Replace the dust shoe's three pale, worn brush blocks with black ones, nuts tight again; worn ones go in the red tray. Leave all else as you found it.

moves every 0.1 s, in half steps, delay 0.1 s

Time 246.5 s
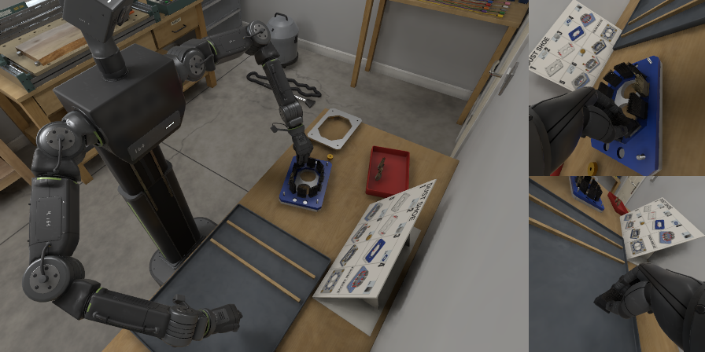C551 R464730312499600500590501544005t513529605i520547606m505548605r492536547l482535543e377663318 L524736464505600504457499590005t512471605i520453605m506454606r492464547l482465542e482642530

L498502500
L500504498
L500508498
L498510500
L498510500
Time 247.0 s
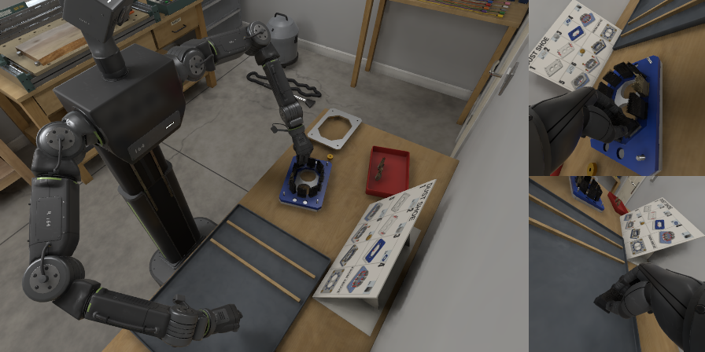C551 R465730312499600500590501544005t513529605i520547606m505548605r492536547l482535543e377663318 L524737464505600504457499590005t512471605i520453605m506454606r492464547l482465542e482644530

Rt500510497 L498512502
L498512500
L496512500
hold
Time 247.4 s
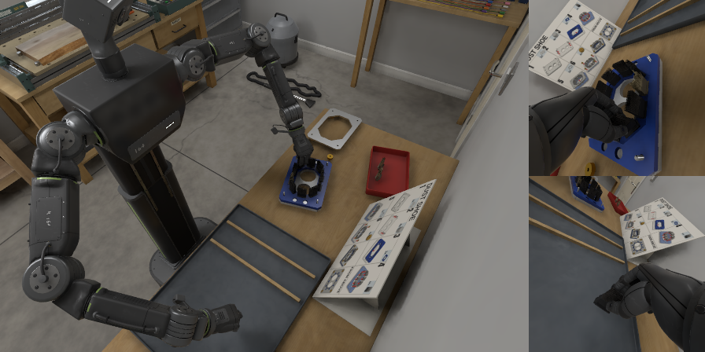C551 R464730312499600500590501544005t512529605i520546606m505548605r492536547l482535543e377663318 L525738464505600504457499590005t512471605i520453605m506454606r492464547l482465542e483645529

hold
Lt503489497m499505499
hold
hold
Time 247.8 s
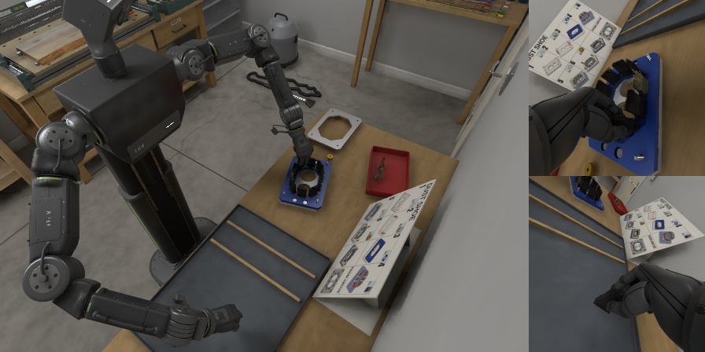C551 R464730312499600500590501544005t512529605i520546606m505548605r492536547l482535543e377663318 L525739464505600504457499590005t512471605i520454605m506454606r492464547l482465542e483645529

L494502500
L494494500
L494488498
L494484498
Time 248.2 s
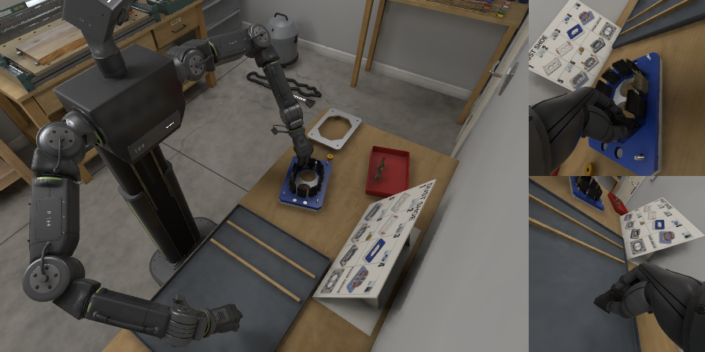C551 R465730312499600500590501544005t512529605i520546606m505548605r492536547l482535543e377663318 L525738464505600504457499590005t512471605i520453605m505454607r492464547l482465542e482644529

hold
hold
L498494502
hold
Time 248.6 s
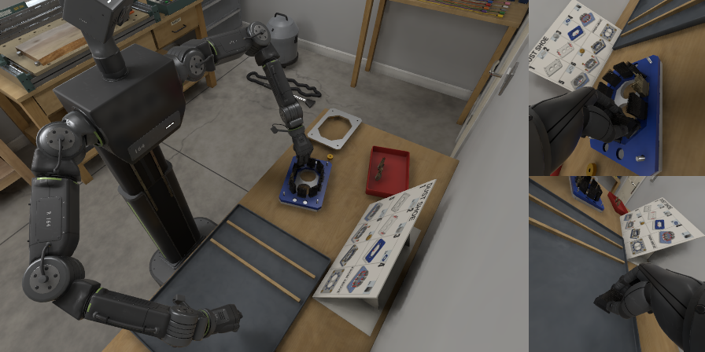C551 R464730312499600500590501544005t512529605i520546606m505548605r492536547l482535543e377663318 L524737464505600504457499590005t513471605i520453606m505454607r492464547l482465542e482643530

hold
hold
L498500500496500496500
L498502502492500494500
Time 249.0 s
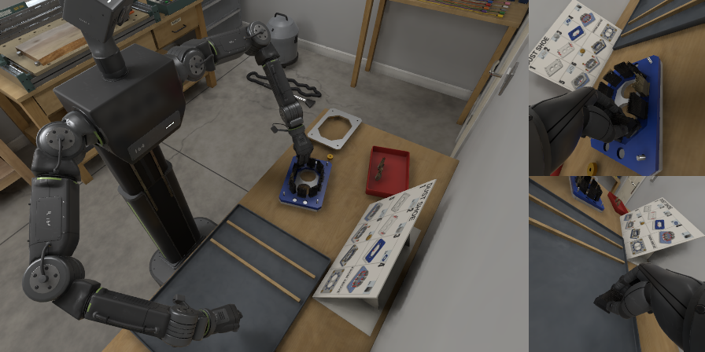C551 R465730312499600500590501544005t512529605i520546606m505548605r492536547l482535543e377663318 L524737464505600504457499590005t513471605i520453606m505454607r492464547l482465542e482643530

L498506502490500494500
L498508502t500489497i499505498m500505497
L496512500
L496512500
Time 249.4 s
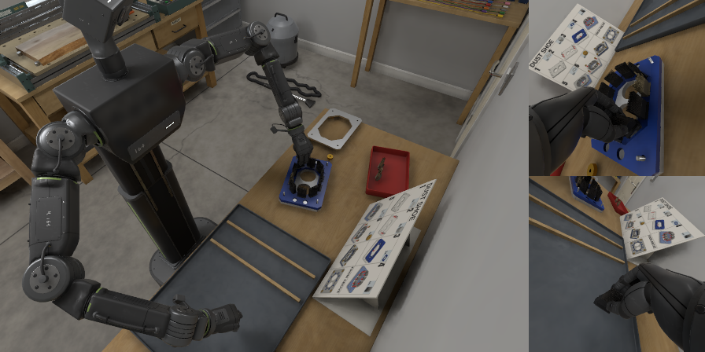C551 R465730312499600500590501544005t512529605i520546606m505548605r492536547l482535543e377663318 L525738464508600499457504590005t513471605i520453605m506454607r492464547l482465542e482644530

L496514500
L496514500
hold
hold
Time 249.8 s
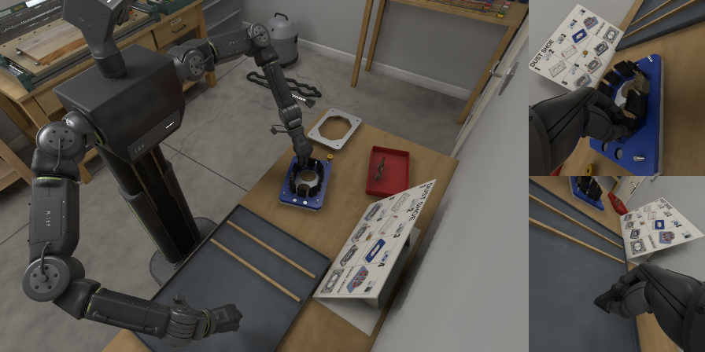C551 R464730312499600500590501544005t512529605i520546606m505548605r492536547l482535543e377663318 L525739464508600499457504590005t512471605i520453605m506454606r492464547l482465542e482645530

hold
hold
hold
Lt504489497
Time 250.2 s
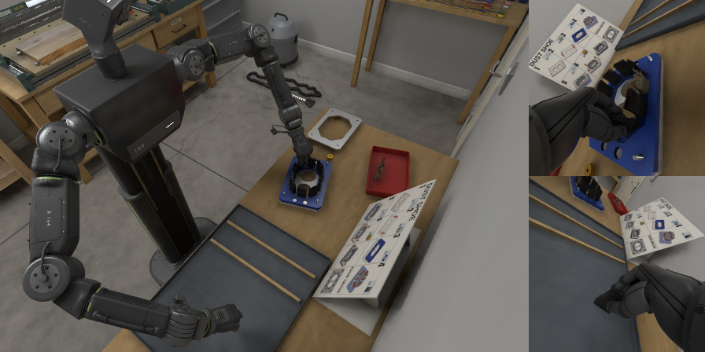C551 R465730312499600500590501544005t512529605i520546606m505548605r492536547l482535543e377663318 L525739464508600499457504590005t511471605i520453605m506454606r492464547l482465542e482645530

hold
L494500498
L494494498
L494488498
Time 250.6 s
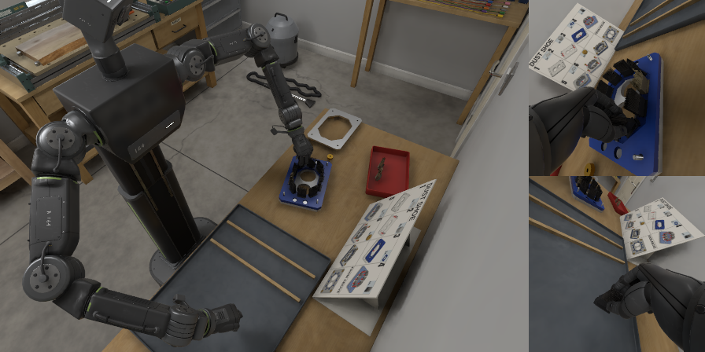C551 R465730312499600500590501544005t512529605i520546606m505548605r492536547l482535543e377663318 L525739464508600499457504590005t511471605i520453605m506454606r492464547l482465542e482645530

L494486498
L496486498
hold
hold
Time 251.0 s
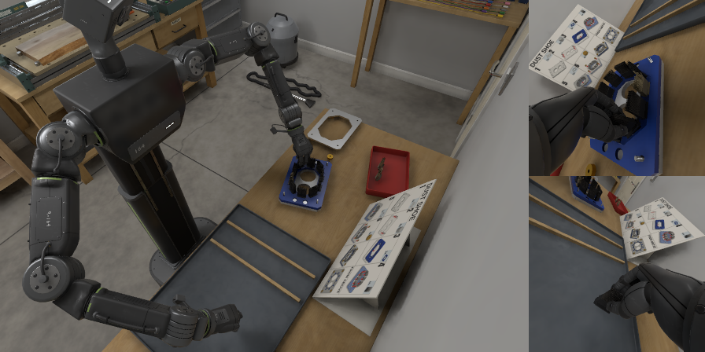C551 R465730312499600500590501544005t512529605i520546606m505548605r492536547l482535543e377663318 L525738464508600499457504590005t513471605i520453605m506454606r492464547l482465542e482643530

hold
hold
L496500500504500502500
L494502500508500504500
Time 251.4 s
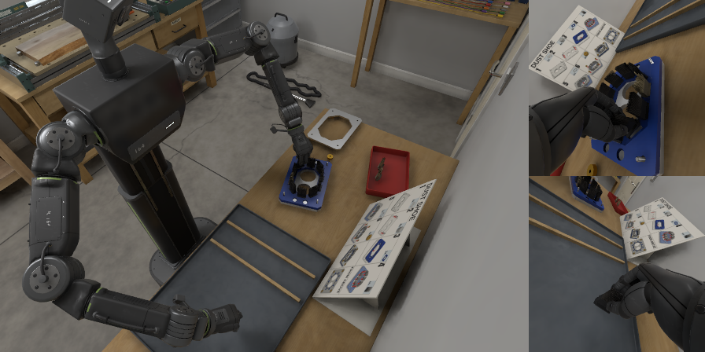C551 R465730312499600500590501544005t512529605i520546606m505548605r492536547l482535543e377663318 L525737464508600500457504590005t513471605i520453605m506454606r492464547l482465542e482643530

L494502500512500506500
L494504498512500506500
L496506498510500504500
L496508500
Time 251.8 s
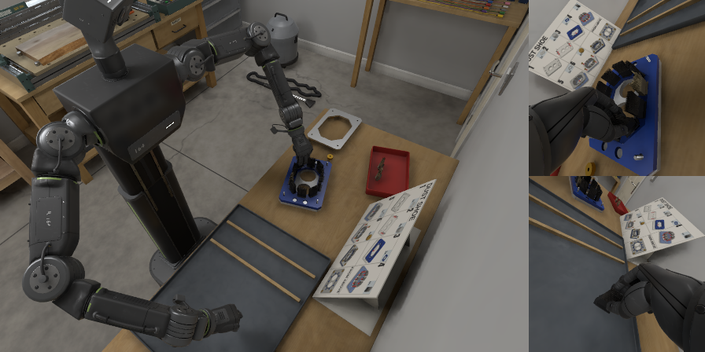C551 R465730312499600500590501544005t512529605i520546606m505548605r492536547l482535543e377663318 L524738464505600506457497590005t513471605i520453605m506454606r492464547l482465542e482644529

Ri499495498m500495497 L496510500
L496510500
L496514500
L496516500
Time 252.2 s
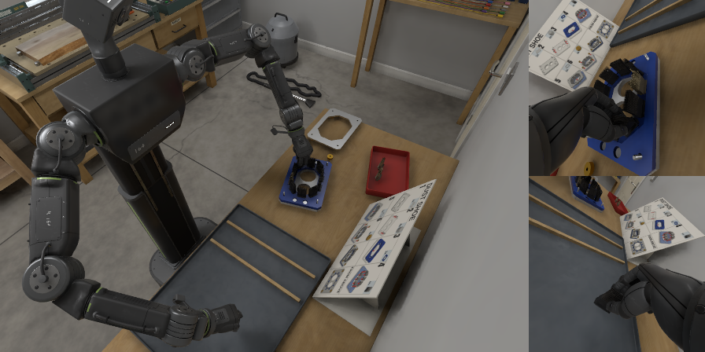C551 R464730312499600500590501544005t512529605i520546606m505547605r492536547l482535543e377663318 L524739464505600507457496590005t512471605i520453605m506454606r492464547l482465542e483645529

hold
hold
Lt505488496
hold
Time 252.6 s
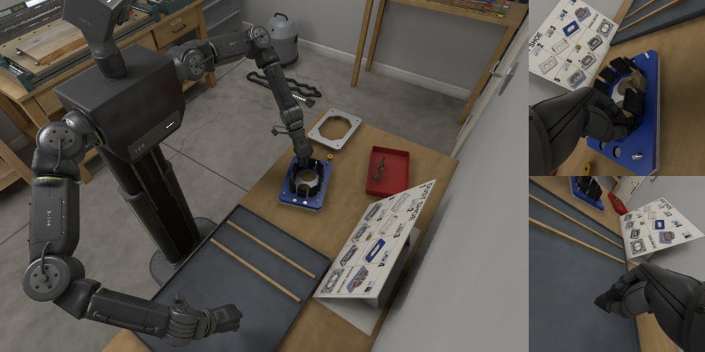C551 R465730312499600500590501544005t512529605i520546606m505547605r492536547l482535543e377663318 L525740464505600507457496590005t511472605i520453605m506455606r492464547l482465542e483646529

hold
L492500500
L492494500
L494488500
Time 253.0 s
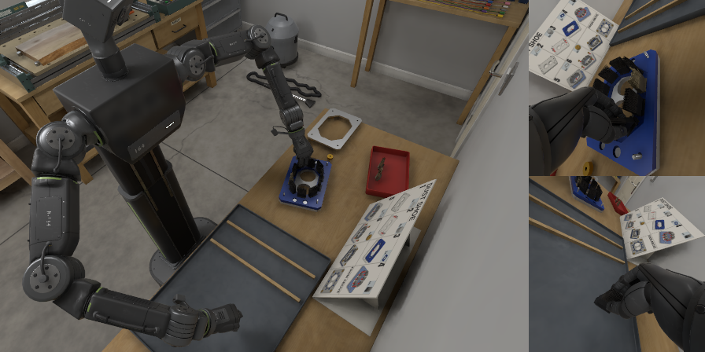C551 R465730312499600500590501544005t512529605i520546606m505547605r492536547l482535543e377663318 L524740464504600507457496590005t512471605i520453605m506454606r492464547l482465542e483646529

L494484500
hold
hold
hold
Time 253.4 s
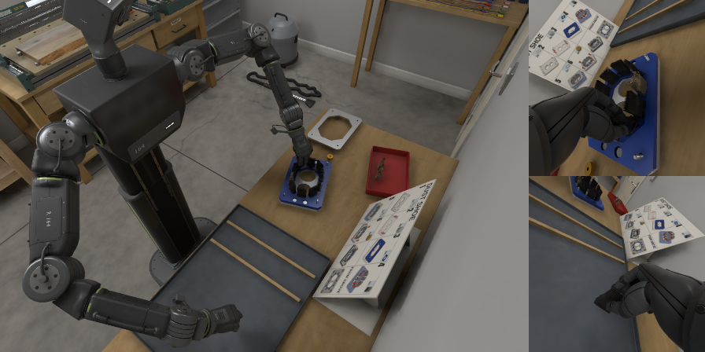C551 R464730312499600500590501544005t512529605i520546606m505547605r492536547l482535543e377663318 L524738464504600507457496590005t513471605i521452605m506454606r492464547l482465542e482644529

hold
L498498500
hold
L498496500
L498482500
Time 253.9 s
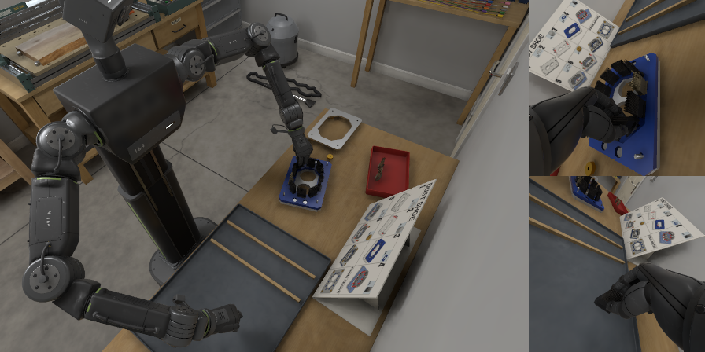C551 R465730312499600500590501544005t512529605i520546606m505547605r492536547l482535543e377663318 L524738464504600507457496590005t513471605i521452605m506454606r492464547l482465542e482644529

L496466500
L496452500
L496446500
L496444500
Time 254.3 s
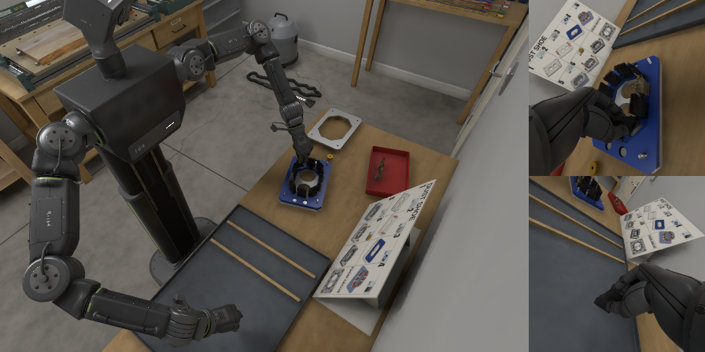C551 R465730312499600500590501544005t512529605i520546606m505547605r492536547l482535543e377663318 L524733464504600507457496590005t513471605i521452605m506454606r492464547l482465542e482639531

L496448500i498506498
L498462500
hold
hold
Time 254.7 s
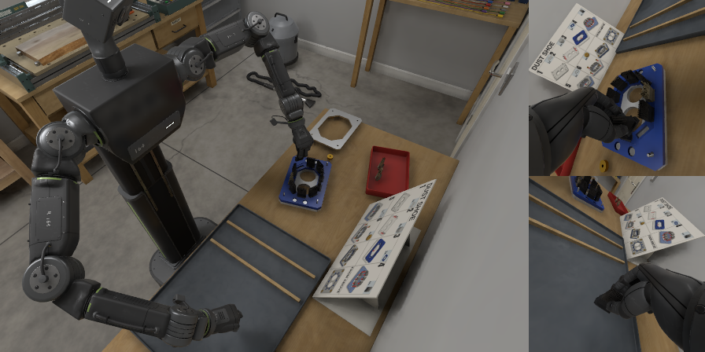C551 R465730312499600500590501544005t512529605i520546606m505547605r492536547l482535543e377663318 L524726464504600507457496590005t513471605i520452606m506454606r492464547l482465542e482634532

hold
hold
L494482482
L487468460t501489497
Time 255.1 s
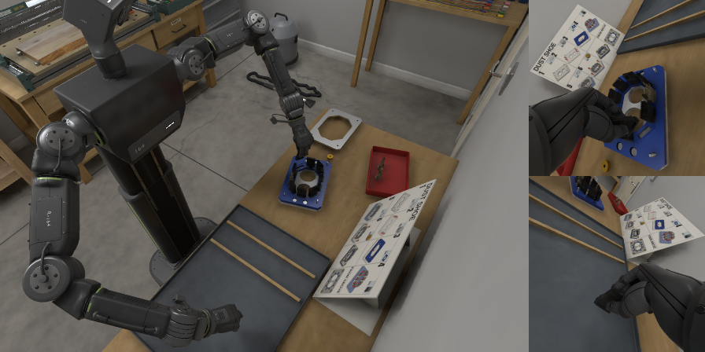C551 R465730312499600500590501544005t512529605i520546606m505547605r492536547l482535543e377663318 L524725464504600507457496590005t514471605i520452606m506454606r492464547l482465542e482634532

L476466420504504494500
L466474387508508488500
L461484355512510482500e529612449
Rt502511497i499495499m500496498 L459490339512510478500e535634425
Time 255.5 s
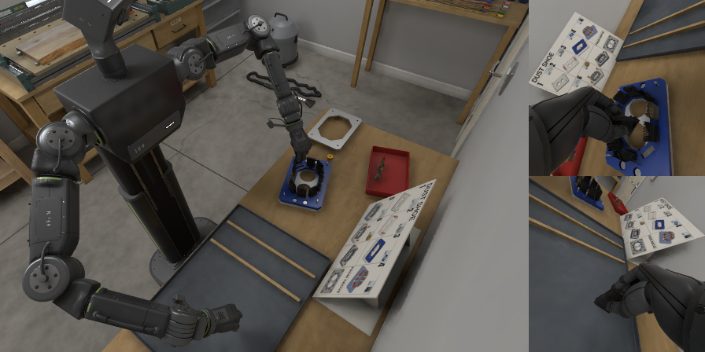C551 R464730312499600500590501544005t512529605i520546606m505547605r492536547l482535543e377663318 L520721449508599510460494592005t513471605i520452606m506454606r492464547l482465542e484642529

L459494329512510476500e536648397
L457498327512512474500e534646375
L455510331512512474500e525638357
L457526341510510476500
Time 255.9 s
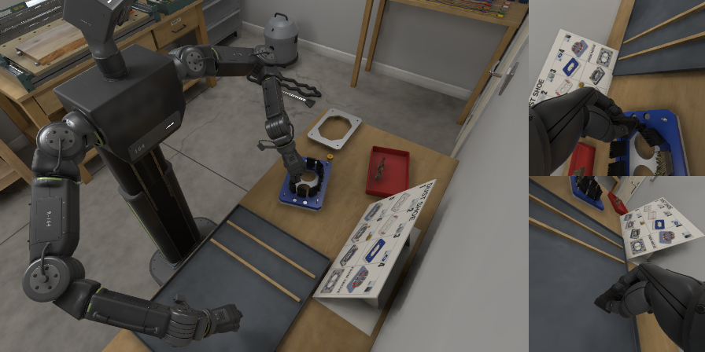C551 R465730312499600500590501544005t513530605i520547606m506548605r492536547l482535543e377663318 L515721423521596516465493593005t513471605i520452606m506454606r492464547l482465542e489664512

L464556373508508484500
L472580409
L481588448
L488584474
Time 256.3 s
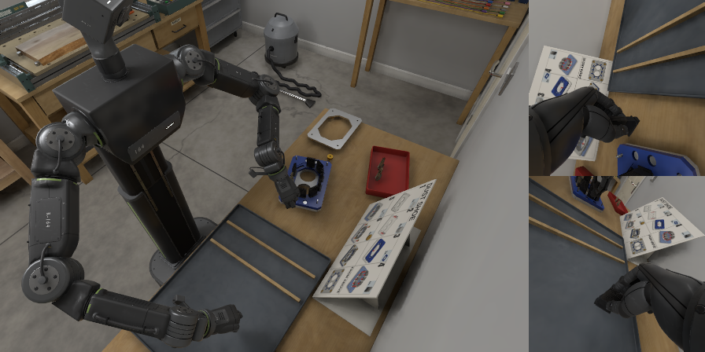C551 R464730312499600500590501544005t513530605i520547606m506548605r492536547l482535543e377663318 L511731406528594519467491594005t513471605i520452606m506454606r492464547l482465542e488678495

L492574492
L496564500
L498544502
hold
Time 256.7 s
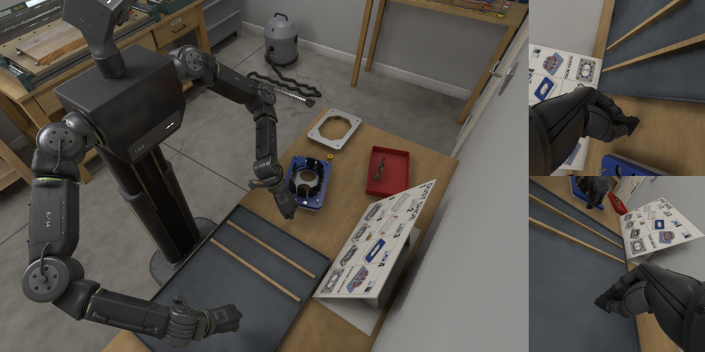C551 R464730312499600500590501544005t513530605i520547606m506548605r492536547l482535543e377663318 L510741405528594518468491594005t513471605i520452605m506454606r492464547l482465542e486683492

hold
hold
hold
Lt500489497
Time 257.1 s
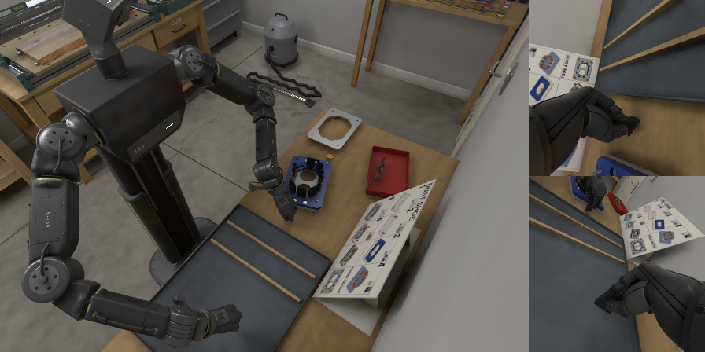C551 R464730312499600500590501544005t513530605i520547606m506548605r492536547l482535543e377663318 L510743405529594518468492594005t513471605i520452605m506454606r492464547l482465542e485683492

hold
hold
L500500502
L500500504
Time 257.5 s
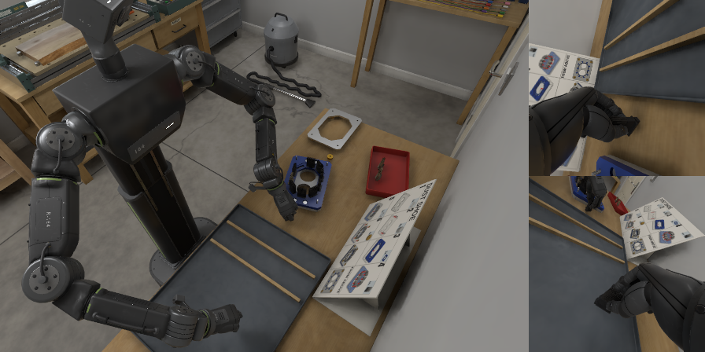C551 R464730312499600500590501544005t513530605i520547606m506548605r492536547l482535543e377663318 L510743405529594518468492594005t513471605i520453605m506454606r492464547l482465542e485683492

hold
hold
hold
L498502502500500498500
L498506502498500496500
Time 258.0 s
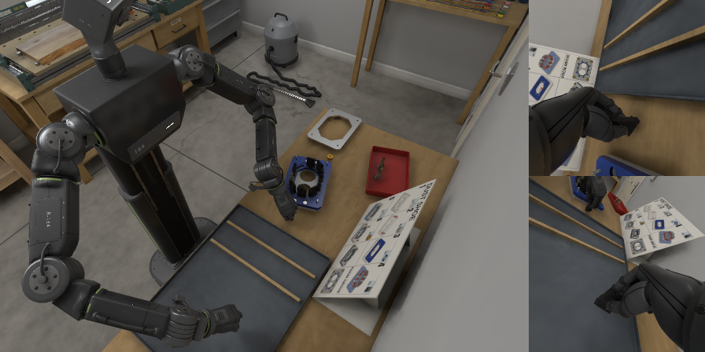C551 R464730312499600500590501544005t513530605i520547606m506548605r492536547l482535543e377663318 L510743405529594518468492594005t513471605i520453605m506454606r492464547l482465542e485683493

L496510502
L496510502498500496500
L498508502498500496500
hold
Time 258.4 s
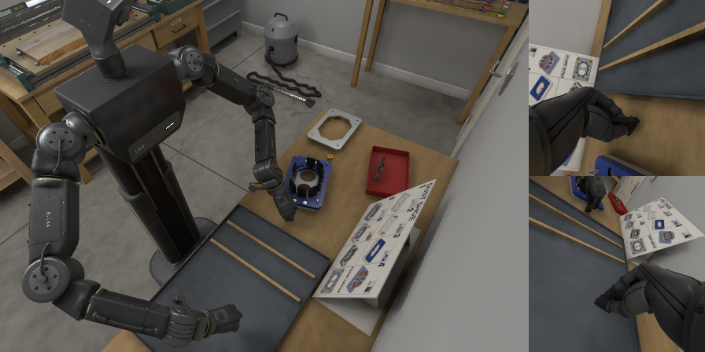C551 R464730312499600500590501544005t513530605i520547606m506548605r492536547l482535543e377663318 L510744405530594517467493594005t512471605i520453605m506454606r492464547l482465542e484684493

hold
hold
hold
Lt500494498i500503499m499503499
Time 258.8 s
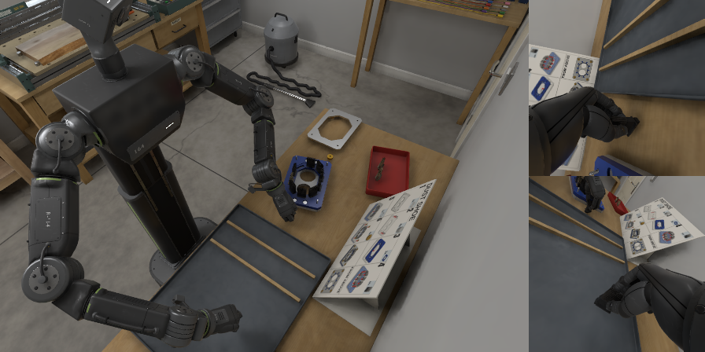C551 R464730312499600500590501544005t513530605i520547606m506548605r492536547l482535543e377663318 L510744405531593517467494594005t512471605i520453605m506454606r492464547l482465542e484684493

Lt501500500i500499500m500500501
Lt500501500m500499500
Lt500501500i500498500m500498500
Lt500502500i500498500m500497499
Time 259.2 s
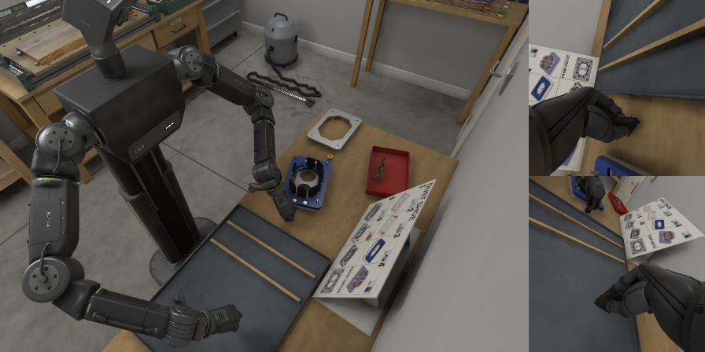C551 R464730312499600500590501544005t513530605i520547606m506548605r492536547l482535543e377663318 L510745405531593517467494594009t512473605i520451605m506453606r492464547l482465542e484684493

L498498502500500502500t500502500i500497500m500497500
L500496502496498508500t500507499i500492500m500490499r500501503l500501503
L502494504490496516500t500509499i500489500m500488499
L504494506484492524500t500507499i500492500r500501506l501502505
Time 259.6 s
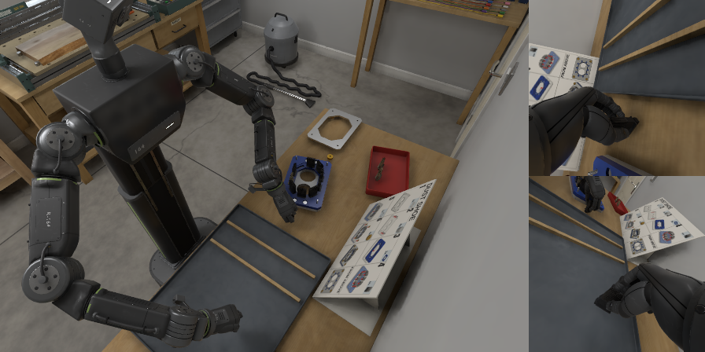C551 R464730312499600500590501544005t513530605i520547606m506548605r492536547l482535543e377663318 L510745405528595516467494594023t512479605i520444605m506444605r492465549l482466545e484684493

L506494508483490528500t500503500r500501504l500501502
L506494508481490530500r500500503l500500501
L506494508481492530500r500500502l500500501
L506494508481492528500
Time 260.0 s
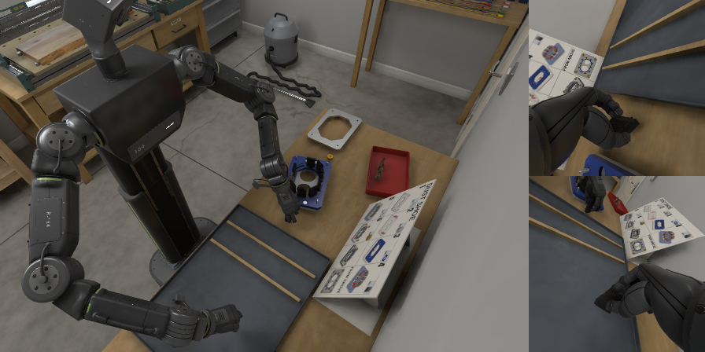C551 R464730312499600500590501544005t513530605i520547606m506548605r492536547l482535543e377663318 L510744406512599508463498593030t512482604i520440605m506439605r492466554l482467547e485681496

L504494506482492526500
Rt501510497i499493498m499496499 Lr500500501l500500501
L502496504l500500501
Ll500500501
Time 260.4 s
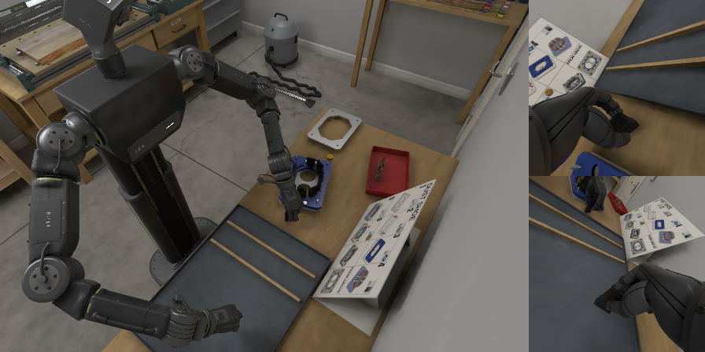C551 R464730312499600500590501544005t513530605i521546606m505548605r492536547l482535543e377663318 L511744406501600501460500592030t512482605i520440605m506439605r492466555l482467548e486680498

Ll500500501
hold
Ll501500501
hold
L498500500500500502500
L496502500t500497500i500503500m500503500
L496502500498502502500t500495500i500505500m500505500r500501500
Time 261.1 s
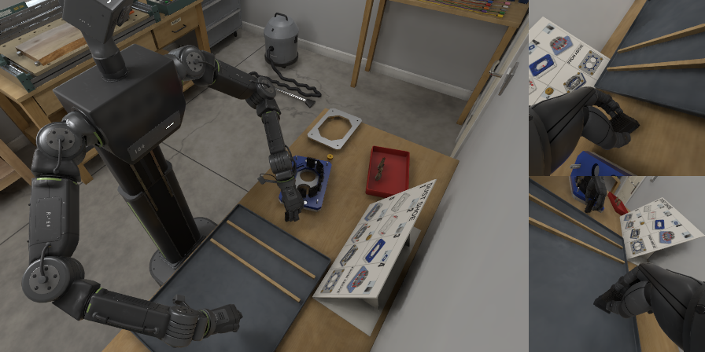C551 R464730312499600500590501544005t512530605i521546606m505548606r492536547l482535543e377663318 L511743406500600500460500592030t512482605i520440605m506439605r492466555l482467550e486679498

Lt500495500i500505500
Lt500495500i500506500m500505500
L498500502500500500500t500496500i500506500m500505500
Lt500496500i500506500m500505500
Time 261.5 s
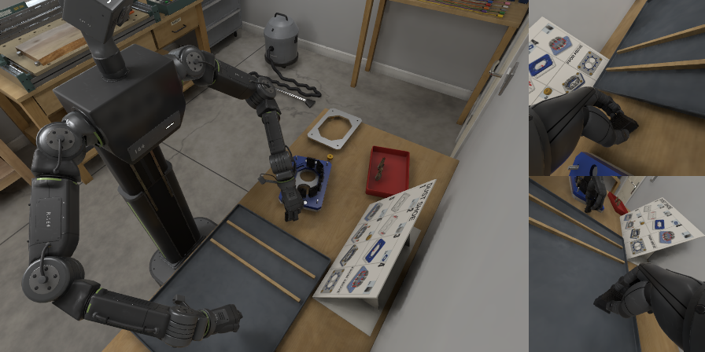C551 R464730312499600500590501544005t512530605i521546606m505548606r492536547l482535543e377663318 L511744406500600500461500592018t512476605i520447606m506445605r492467555l482467550e486679498

Lt500496500i500506500m500505500
Lt500495500i500506500m500505500
Lt500495500i500506500m500505500
Lt501500500i500503500m499505500
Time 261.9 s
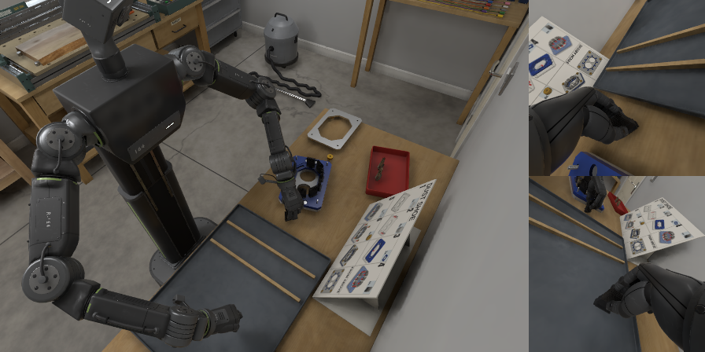C551 R464730312499600500590501544005t512530605i521546606m505548606r492536547l482535543e377663318 L511744406500600500460500592007t512472605i520453606m506451605r492467555l482467550e486679498

L498498502t501496499i499503499m499501499
L498492502t501490497i499505498m499502498r500499499l500500499
L498486502t501487496i499505498m500502498r500500497l500500498
L500480500t501489496m500504498
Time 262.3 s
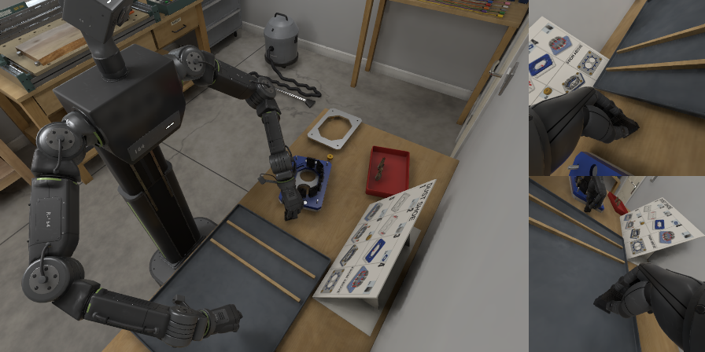C551 R464730312499600500590501544005t512530605i521546606m505548606r492536547l482535543e377663318 L510744406500600500460500592006t512471605i520454606m505452605r492466555l482467549e486679499

L500476502i498506498m500505498r500500498l501500498
L500464502t501490497r500500498l501500498
L498452502r500500498e516476508
L498444500
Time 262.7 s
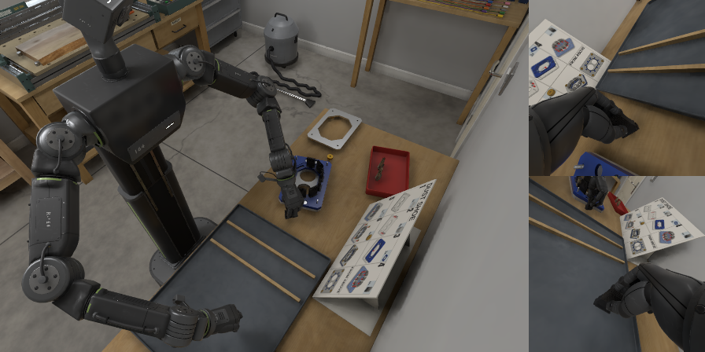C551 R464730312499600500590501544005t512530605i521546606m505548606r492536547l482535543e377663318 L511739406500600500460500592005t512471604i520454606m505452605r492466552l483467547e487677500

L498446502r500500498l500500498
L500460502
L498476502
Lr499499498l500499499
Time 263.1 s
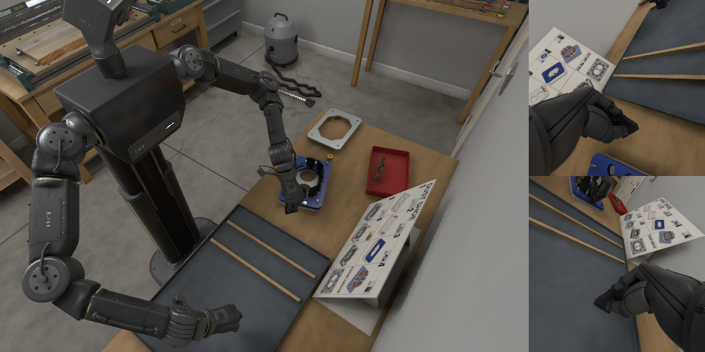C551 R464730312499600500590501544005t512530605i521546606m505548606r492536547l482535543e377663318 L511732406500600500460500592005t512471604i520454606m505452605r492467550l483467545e489674501

hold
hold
Li499507497r500499499l500499499
L500496502
